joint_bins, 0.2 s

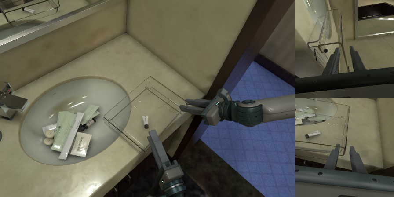R joints 75 20 -106 112 -159 49 -110, 587 126 869, 49 60 -64, 77 -63 0, 32. L joints -24 24 -34 136 101 63 -14, 426 267 899, 93 36 -1, 0 0 100, 32. Torso joints 720. Camera 79 358 1614, 58 -8 -81, 1 -99 11

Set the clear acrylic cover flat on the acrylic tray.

128 131 128 135 127 131 129 63 122 129 125 130 121 128 131 63 128
